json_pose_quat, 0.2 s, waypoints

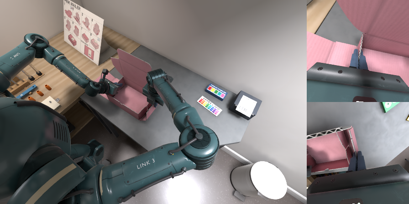R 471 -160 949, 0 2 -100, 3 -100 -2, 2. L 498 125 861, 76 1 -65, 2 -100 1, 2. Base. Camera 176 -366 1594, 40 30 -87, 59 -81 0
{"right": {"position": [0.471, -0.160, 0.949], "rotation": [0.011, -1.000, -0.013, 0.001], "gripper": 0.002}, "left": {"position": [0.498, 0.125, 0.861], "rotation": [0.001, -0.909, -0.011, -0.416], "gripper": 0.002}, "base": [0.000, 0.000, 0.000]}

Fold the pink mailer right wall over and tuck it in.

{"right": {"position": [0.470, -0.130, 0.958], "rotation": [-0.065, -0.998, -0.017, 0.002], "gripper": 0.000}, "left": {"position": [0.497, 0.128, 0.848], "rotation": [0.006, -0.904, -0.014, -0.427], "gripper": 0.000}}
